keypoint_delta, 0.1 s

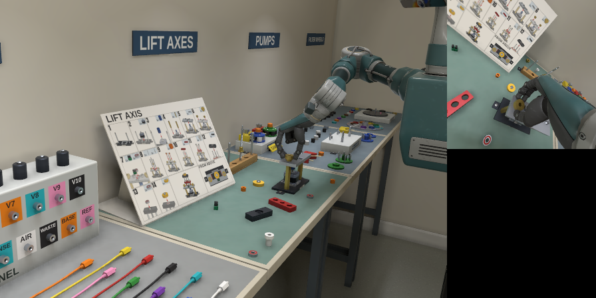R 223 382 1326, 1 100 0, -84 1 54, 24, tips 13 27 124, 25 65 125, 6 66 125, -10 41 58, -22 41 53. Base. Camera 504, 1 27 96, 100 -5 0

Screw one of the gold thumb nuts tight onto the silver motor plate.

R501498500500500519501500482t502502500i499495500m500496500r500499507l501498506 B500500500
